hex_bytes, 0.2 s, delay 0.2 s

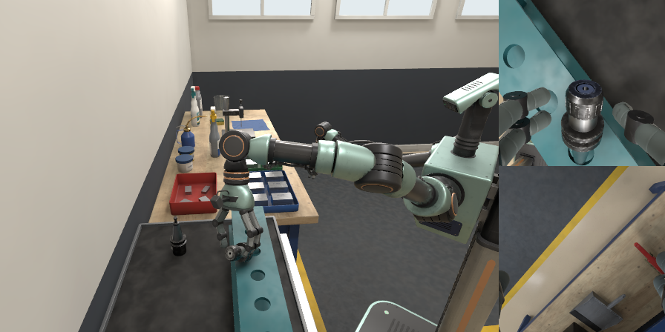R 374 753 1465, 0 100 0, -64 0 -77, 126, tips 0 -75 146, 12 74 147, -12 74 147. L -32 483 557, -1 94 -35, -81 20 56, 55, tips 0 37 145, 12 -36 146, -12 -35 147. Camera 1594, 0 44 90, 100 0 0

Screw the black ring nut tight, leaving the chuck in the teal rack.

8008008008008008000008008008008008008008008008007F980882E8008008008F3800800800800800800800800800
